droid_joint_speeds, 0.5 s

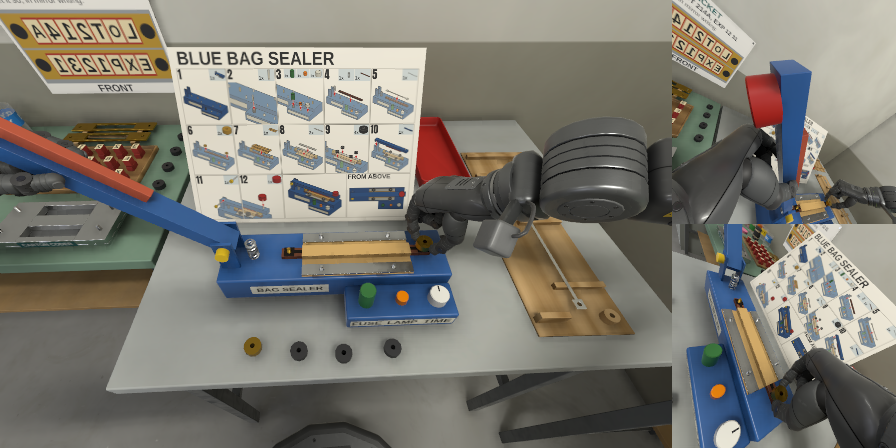R joints 134 63 -118 134 -100 50 -141, 419 -165 89, 0 0 -100, 80 60 0, 10, tips 15 30 124, 15 64 126, 7 45 63, -10 43 56, -22 42 51. L joints 99 97 -85 117 163 -36 11, 432 269 243, -3 -99 -17, -100 3 0, 16, tips 15 -25 124, 15 -66 126, 6 -45 62, -10 -43 55, -22 -41 51. Torso joints 171. Base. Head -4 40. Camera 166 -5 446, 63 -5 -77, -7 -100 1

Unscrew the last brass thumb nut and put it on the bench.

[0.00, 0.02, -0.02, -0.10, 0.30, -0.10, -0.53, 1.00, -0.001, -0.009, 0.004, -0.002, 0.012, 0.005, 0.000, 0.000, 0.000, 0.000, 0.000, 0.000, 0.000, 0.000, 0.000, 0.00, 0.00, 0.00, 0.00, 0.00, 0.00, 0.00, 0.99, 0.000, 0.000, 0.000, 0.000, 0.000, 0.000, 0.000, 0.000, 0.000, 0.000, 0.000, 0.000, 0.000, 0.000, 0.000, -0.001, 0.000, 0.000, 0.000, 0.00, 0.00]
